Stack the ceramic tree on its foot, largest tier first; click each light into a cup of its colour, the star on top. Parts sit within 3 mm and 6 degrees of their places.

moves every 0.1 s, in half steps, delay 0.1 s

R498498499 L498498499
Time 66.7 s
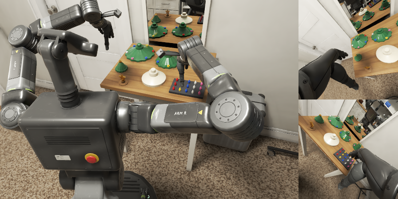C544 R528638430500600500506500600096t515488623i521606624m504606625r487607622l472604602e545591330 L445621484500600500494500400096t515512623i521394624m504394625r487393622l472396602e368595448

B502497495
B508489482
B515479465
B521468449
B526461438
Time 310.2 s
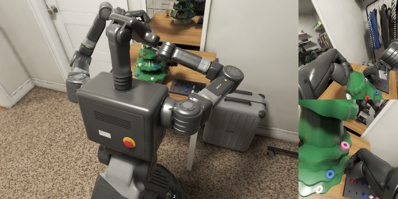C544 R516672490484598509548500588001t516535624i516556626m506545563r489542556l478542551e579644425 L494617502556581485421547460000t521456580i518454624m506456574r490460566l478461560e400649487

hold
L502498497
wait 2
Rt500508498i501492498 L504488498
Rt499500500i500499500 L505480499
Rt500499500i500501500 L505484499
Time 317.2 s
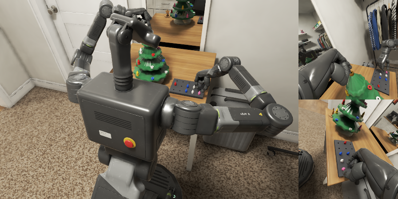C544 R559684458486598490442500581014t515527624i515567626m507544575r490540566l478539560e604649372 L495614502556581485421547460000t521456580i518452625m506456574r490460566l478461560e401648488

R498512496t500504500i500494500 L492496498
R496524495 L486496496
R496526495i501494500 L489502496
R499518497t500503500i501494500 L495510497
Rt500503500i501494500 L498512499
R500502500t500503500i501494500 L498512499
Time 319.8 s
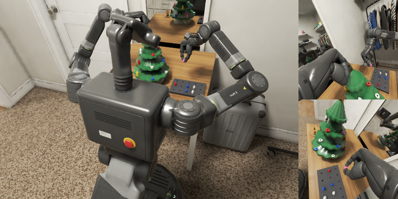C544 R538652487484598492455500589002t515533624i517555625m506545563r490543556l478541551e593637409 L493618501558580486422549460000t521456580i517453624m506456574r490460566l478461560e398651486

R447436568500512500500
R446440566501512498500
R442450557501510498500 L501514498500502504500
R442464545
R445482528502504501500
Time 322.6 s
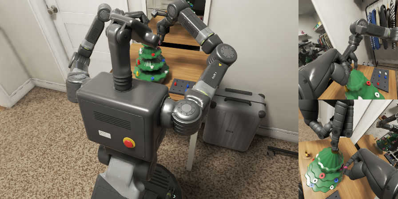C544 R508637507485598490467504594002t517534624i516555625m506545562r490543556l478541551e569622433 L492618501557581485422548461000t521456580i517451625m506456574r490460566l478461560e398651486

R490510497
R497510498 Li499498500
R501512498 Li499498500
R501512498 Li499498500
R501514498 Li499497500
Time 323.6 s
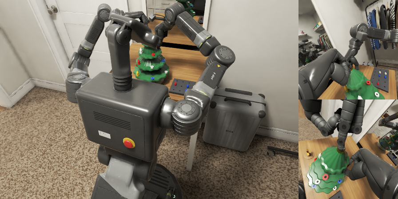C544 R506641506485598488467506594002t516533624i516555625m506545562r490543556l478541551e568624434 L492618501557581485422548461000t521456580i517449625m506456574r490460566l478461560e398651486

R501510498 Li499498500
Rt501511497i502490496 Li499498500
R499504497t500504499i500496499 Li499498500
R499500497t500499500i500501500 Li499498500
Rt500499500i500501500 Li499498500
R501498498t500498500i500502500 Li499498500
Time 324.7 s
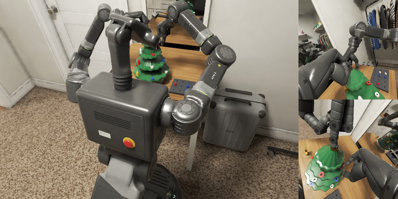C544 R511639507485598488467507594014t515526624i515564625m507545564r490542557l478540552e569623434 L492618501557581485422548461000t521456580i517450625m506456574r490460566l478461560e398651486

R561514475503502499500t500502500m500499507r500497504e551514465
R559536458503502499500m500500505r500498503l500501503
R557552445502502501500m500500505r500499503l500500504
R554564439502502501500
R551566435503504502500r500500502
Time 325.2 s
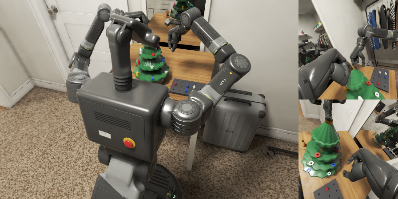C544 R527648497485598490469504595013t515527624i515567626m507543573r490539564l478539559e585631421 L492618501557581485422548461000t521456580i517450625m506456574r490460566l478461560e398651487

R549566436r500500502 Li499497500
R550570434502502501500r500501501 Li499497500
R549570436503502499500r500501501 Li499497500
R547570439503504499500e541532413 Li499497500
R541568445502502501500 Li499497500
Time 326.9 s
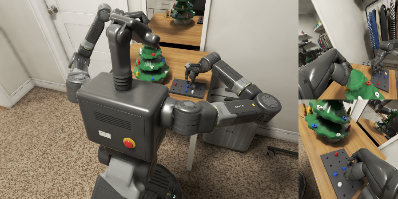C544 R545684473484599495472500596013t515527624i515566626m507543574r490540566l478539559e601649386 L493618501557581486422548461000t521456580i517449625m506456574r490460566l478461560e398651486

R499526502t500505500i501494500 Li499497500
R500518500t500504500i501494500 Li499497500
Rt500504500i501494500 Li499497500
Rt500505500i501494500 Li499497500
R500500500t500503499i500496498 Li499497500
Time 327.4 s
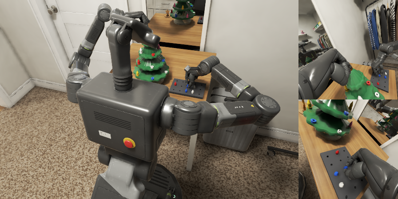C544 R545689473484599495472500596003t515533625i516557626m507544574r490540566l478539559e601652386 L493618501557581486422548461000t521456580i517449625m506456574r490460566l478461560e398651486

Rt500509497i501491496m500500498r500500498l501500498 Li499497500
Rt501514495i502486494m500500497r500500497 Li499497500
Rt501515495m500500497l501501497 Li499497500
R500492500i503486495m500500497r500500497 Li499497500
R500482500m500500497r500500497l501500498 Li499497500
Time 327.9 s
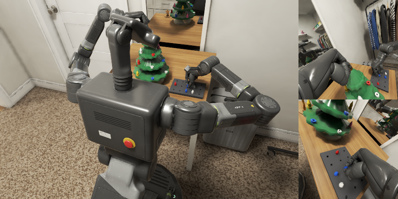C544 R545689473484599495472500596000t515535624i516556625m507544571r490540563l479540557e601652386 L493618501557581486422548461000t521456580i517449625m506456574r490460566l478461560e398651486

R497470501500502500500m500500497l500500498 Li499497500
R496460502500504500500t502514495m500500497r500500497l500500498 Li499497500
R489442512500510500500 Li499497500
R480426523502518501500t503514496m500500497r500501497l500501498e494468538
R468414535500526500500
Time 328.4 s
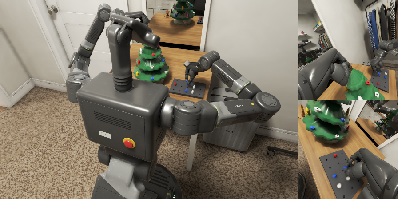C544 R544680474483598496476500597000t514535624i518555626m507544567r490540560l479540554e601649389 L493618501557581486422548461000t521456580i517449625m506456574r490460566l478461560e398651486

R460408546500532500500
R453408554500536500500t504513495m500501498r500501498l500501498
R449414556500538500500
R443426555500536500500
R439440550500530500500r499502499 Li499498500
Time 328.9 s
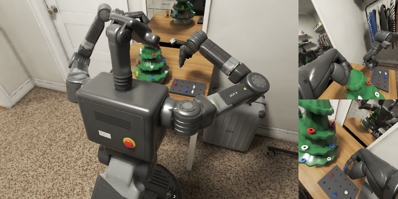C544 R533656488482598501507500600000t515535624i518555626m507545563r490541556l478542551e591635413 L493618501557581485422548461000t521456580i517449625m506456574r490460566l478461560e398651486

R443466539500522500500e450464563
R450486527501514498500
R464502514501508498500
R475506507
R487506502
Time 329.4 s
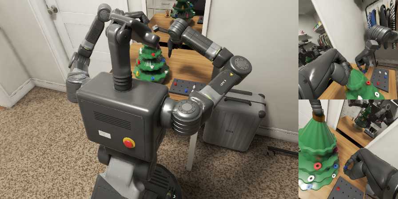C544 R521650496484599504522500598000t515535624i518555626m507545563r490543556l478542551e582630423 L492618501557581485422548461000t521456580i517449625m506456574r490460566l478461560e398651486

hold
R501498498
Rt504513496
hold
hold
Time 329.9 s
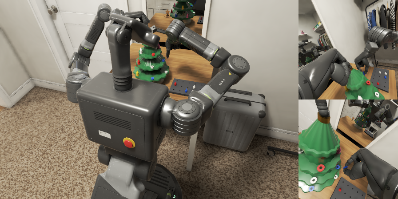C544 R519651496484599504522500598000t516535624i518555626m507545563r490543556l478542551e581630424 L492618501557581485422548461000t521456580i517449625m506456574r490460566l478461560e398651486

hold
R488500500503500499500 Li499499500
R477502503506500497500
R470504504506500497500
R475506504505500496500
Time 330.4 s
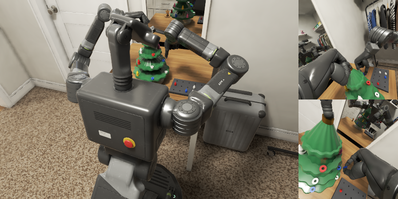C544 R517651497484599506522498598000t517535624i518555626m507545563r490543556l478542551e580631425 L493618501557581485422548461000t521456580i517449625m506456574r490460566l478461560e398651486

R483508502504500498500
R493510500
R498510499501500498500
R501510498
R499510497
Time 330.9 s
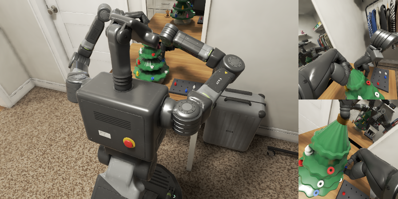C544 R513654497487599508522495597000t517535624i518555626m507545563r490543556l478542551e578631427 L493618501557581485422548461000t521456580i517449625m506456574r490460566l478461560e398651486

R501514498
R501518498
R501520498
R501518498
Li500500499
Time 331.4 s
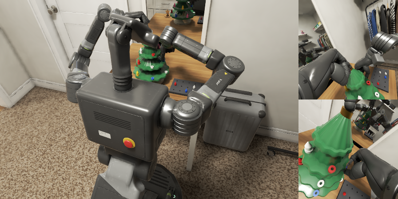C544 R513657497487599509522494597000t518535624i518556626m507545563r490543556l478542551e578633427 L493618501557581486422548461000t521456580i517448626m506456574r490460566l478461560e398651486

hold
hold
R500504500t501507498i500493497
R501500498t501500500i500499500
R501500498t500499500i500501500 Li500501499
R503500499t500498500i500501500
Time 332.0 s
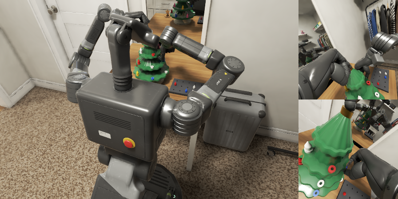C544 R513656497487599509522494597002t518534624i518557626m507545563r490543556l478542551e578633427 L492618501557581485422548461000t521456580i517449625m506456574r490460566l478461560e398651486

R511494497t500498500i500502500
R525486493t500497500i500503500
R540480486t499492500i499510500m500499504r500499504l501498502e529488473
R552480477t498494500i498508499m500498507l501498503
R568494466499500502500t498497500m500498507r500498507l501498506
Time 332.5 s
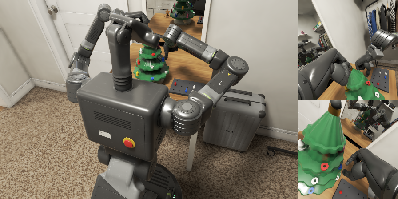C544 R519654496487599509522494597011t517528624i517563626m507544565r490542558l478541552e581632425 L493618501557581485422548461000t521456580i517449625m506456574r490460566l478461560e398651486

R578514453498502503500m500500506r500500504l500499504
R583536444496502502500i499501500r500501503
R579550439496502502500m500500502r500500502l500500502
R574558439496502502500m499500502r500500502e552530405
R573562438496502502500l501500502e546526400
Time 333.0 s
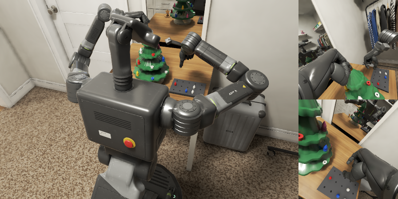C544 R538661483485599507523497597014t515526624i515567625m507543573r490542564l478539558e594637407 L493618501557581486422548461000t521456580i517450625m506456574r490460566l478461560e398651486

R566564441496500502500r500499501
R557566450496500502500r500499501
R543562462l500500501
R528556475r500499501
R512544486
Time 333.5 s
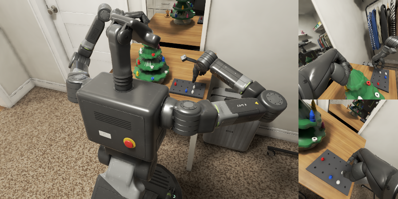C544 R553679470483598505524500597014t515526624i515567625m506543574r490541565l479539560e603645382 L493618501557581486422548461000t521456580i517450625m506456574r490460566l478461560e398651486

R505532496
R500516500 Li499499500
hold
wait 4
R497498501
hold
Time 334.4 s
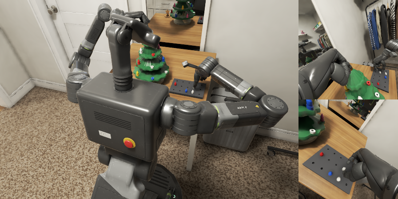C544 R554684470483598504524500597014t515526624i515567625m506543574r490540566l478539560e603646380 L493618501557581486422548461000t521456580i517450625m506456574r490460566l478461560e398651486

hold
R500498500
Li499498500
R500500500t500502500i500498500
R499512497499502502500t500504500i500496500 L503510499
R501524498 L503506499
R501526498t500504500i500496500 L503502499
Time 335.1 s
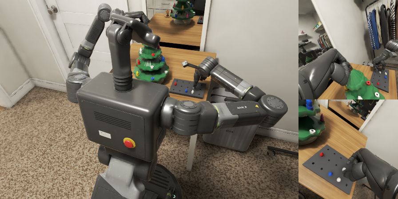C544 R554684470483598504524500597012t516528624i515566625m506543574r490540566l478539560e603647380 L493618501557581486422548461000t521456580i517449625m506456574r490460566l478461560e398651486

R500518500t499503500i500496500 L503500499
Rt499503500i500496500
Rt499503500i500495500
Rt500504500i500495500
R499498497t500504500i500495500 Li499496501
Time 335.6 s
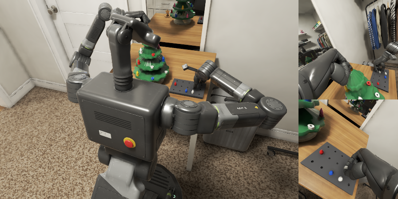C544 R554689470483598504525500597004t515533624i516560625m506543574r490540566l478539560e603649380 L493618501556581485421547461000t521456580i517451625m506456574r490460566l478461560e399650487

Rt500501500i500498500
Rt501506498i501494498m500500499r500500499l500500499 Li499495501
R498492499t501511496i502489495m501500497r500500497l501500497 Li499495501
R498484499t502514495i503487494 Li499495501
R497474501i502488495m500500497r500500497l501501497
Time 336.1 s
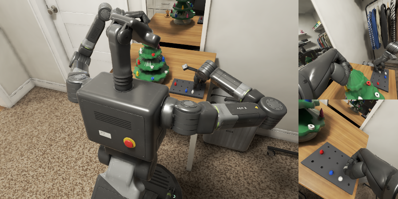C544 R554688470483598504525500597000t515535624i516557625m506543573r490540565l478539559e603648380 L493618501556581485421547461000t521456580i517450625m506456574r490460566l478461560e398650487

R496468502t502513496i502489496m500500497r500500497l501501497 Li499495501
R487456506500502500500m500500497e499480522
R474444513500508500500m500500497r500500497l500500498
R454436524500512500500m500500497r500501497l500500498
R438436536500514500500 Li499495501
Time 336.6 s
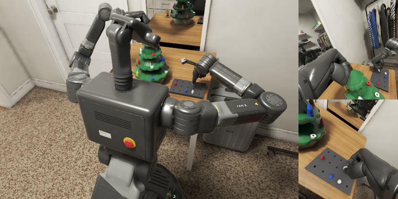C544 R551679471483598505527500596000t515537624i517555625m507543568r490540560l479540554e603645384 L493618501556581485421547461000t521456580i517450625m506456574r490460566l478461560e398650487

R427440543500516500500i501488496m500500497r500501498l500501498
R421452545500518500500
R420466542501516498500e446476601
R427480539501514498500m500501498r500501498l500501499
R444494530500510500500
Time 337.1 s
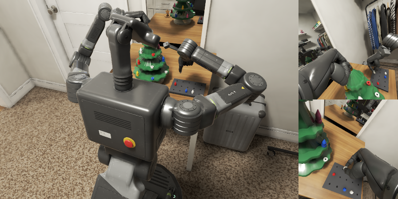C544 R531665483484598507541500591000t515537624i516555625m507543564r490541557l478541552e590639414 L493618501556581485421547461000t521456580i517449625m506456574r490460566l478461560e399650487

R456504521
R470508513500502500500m500501499r499502499
R481506510
R491504504 L502500497
hold
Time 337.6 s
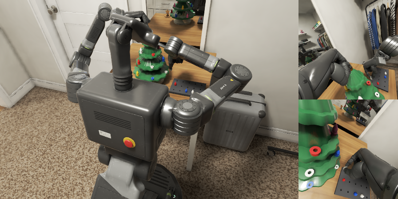C544 R522666488484598508545500589000t515537624i516555625m507545563r490543556l478542551e584639421 L493618501556581485421547461000t521456580i517449625m506456574r490460566l478461560e398650487

hold
hold
Li499496500
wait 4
R502498497 Li499497500
hold
hold
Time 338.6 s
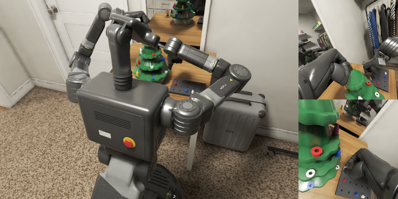C544 R522667488484598508545500590000t515537624i516555625m507545562r490543556l478542551e584639421 L493618501556581485421547461000t521456580i517450625m506456574r490460566l478461560e399650487

Li499498500
hold
R498498499
R489500503503500499500 Li499497500
R478502506504500498500
R473504507504500498500
R474504508504500498500
R483504506
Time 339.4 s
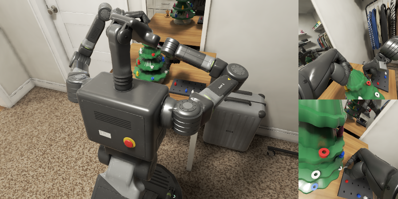C544 R519667489485598509544498590000t515537624i516555625m507545562r490543556l478542551e581640424 L493618501556581485421547461000t521456580i517450625m506456574r490460566l478461560e399650487

R492506502503500499500
R498508499 Li499496500
R501508498
R501510498
R499514497e501502498 L501502498
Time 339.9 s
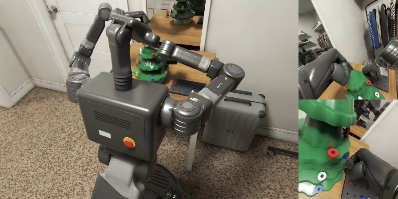C544 R516669491486598511545496589000t515537624i516555625m507545562r490543556l478542551e580641425 L493618501556581485421547461000t521456580i517450625m506456574r490460566l478461560e399650487

R499518497 L499504497
R499520497 L499508497
R498518499 L498508499
L499506502
R498506499 L501498503
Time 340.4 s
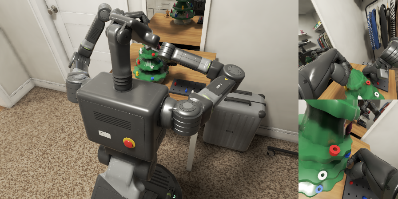C544 R516672491486598512545495589000t515537624i516555625m507545562r490543556l478542551e580642425 L492618501557581485421548461000t521456580i516447626m506456574r490460566l478461560e398651486

R498498499 L503490502
Li500499500
R501498498 L501492498i499498500
Li500501500
hold
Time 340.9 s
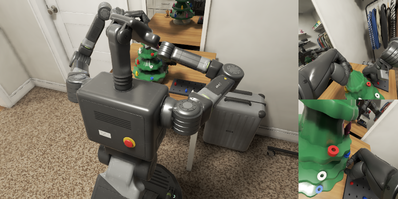C544 R515671491486598511544496590000t515537624i516555625m507545562r490543556l478542551e579641426 L493617502556582485421547461000t521456580i517451625m506456574r490460566l478461560e399649487

hold
hold
Rt501506498i501494498 L504488498i500501500
Rt499500500i500499500 L505480499
Rt500499500i500501500 L505482499
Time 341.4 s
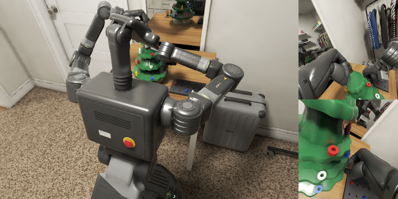C544 R515671491486598511544496589000t516536624i516555625m507545562r490543556l478542551e579641426 L493615502556581485421547461000t521456580i517452624m506456574r490460566l478461560e399649487

Rt500499500i500502500
Rt500498500i500502500
R502498497t500497500i500503500 L499498497
Rt500491500i499510500m500499504r500498504l501498502
Rm500500505r500499503l501498503
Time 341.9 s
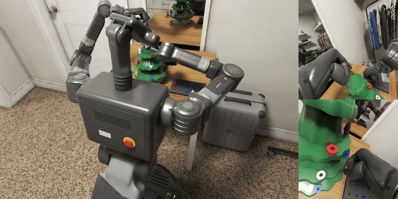C544 R515671491486598511545496589006t516531624i516560625m507545563r490543556l478541552e579641425 L493614502556581485421547461000t521456580i517454624m506456574r490460566l478461560e400648488

Rt500495500m500499508r500498507l501498505
R499496497i499502500m500500503r500500504l500499504
Rm500500502r500500504
Rm500500502r500500502l500500502
Rr500500502
Rr500500502l501500502
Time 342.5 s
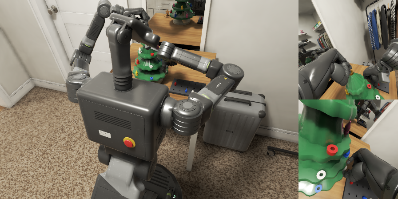C544 R515671491486598511545496589015t516526624i515567625m507544570r490541563l478539557e579641425 L493614502556582485421547461000t521456580i517454624m506456574r490460566l478461560e400648488

R501500503500496500500m499500502
R503502511500490500500r500499501
R506504517500484500500m500500502r500499501l500500501
R507502520500478500500m500500502
R509498521500474500500t499501500
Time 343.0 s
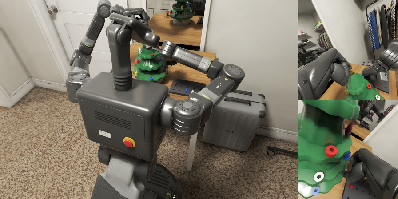C544 R516672494485598510537496593015t515525624i515567625m506544573r490541566l479539559e580642425 L493614502556582485421547461000t521456580i517454624m506456574r490460566l478461560e400648488

R508498526502472501500
R508500530502470501500t499503500
R507500532502468501500
R504498530500466500500t500503500
R501498531500466500500t500503500 L499498497
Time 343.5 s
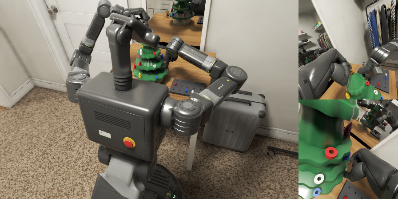C544 R517672501483598506511496599015t515526624i515567625m506544574r490540566l478539560e582642423 L493614502556582485421547461000t521456580i517454624m506456574r490460566l478461560e400648488

R497498529502464501500e494496506
R497498529502464501500
R496498528502464501500
R491500527502466501500
R490500525500468500500
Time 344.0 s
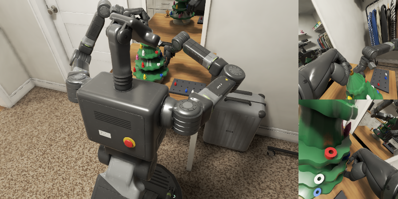C544 R516672509482598500479496598013t515527625i515567625m506544574r490540566l478539560e580642425 L493614502556582485421547461000t521456580i517454624m506456574r490460566l478461560e400648488

R491498523500470500500
R490498522503470499500
R489498519503472499500t500501499
R489498515500476500500
R490498513500480500500
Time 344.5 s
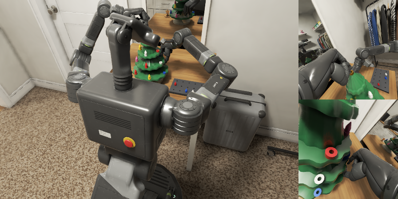C544 R514672515483598495454496589014t515527624i515567625m506544574r490540566l478539560e574643430 L493614502556582485421547461000t521456580i517454624m506456574r490460566l478461560e400648488

R492498509502484501500
hold
hold
hold
Rt500501500
